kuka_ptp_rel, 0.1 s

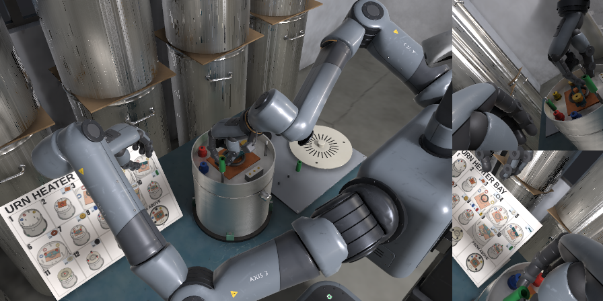R joints 112 27 -86 116 67 -77 105, 434 191 320, 4 2 -100, 97 24 4, 3, tips 17 33 123, 25 60 125, 6 45 64, -13 42 57. L joints 26 63 17 92 115 -99 -47, 523 367 373, 10 -33 -94, -26 90 -35, 20, tips 17 -29 123, 25 -65 125, 6 -65 124, -14 -66 121. Torso joints 621. Base. Camera -51 624 991, 52 -48 -70, -67 -74 0

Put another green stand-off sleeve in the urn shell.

R: PTP_REL {A1 -0.19, A2 -0.23, A3 -0.25, A4 -0.12, A5 -0.34, A6 0.11, A7 0.15}
R: GRIP(0.0)
L: PTP_REL {A1 0.02, A2 -0.01, A3 -0.01, A4 -0.06, A5 -0.01, A6 -0.02, A7 -0.03}
L: GRIP(20.1)
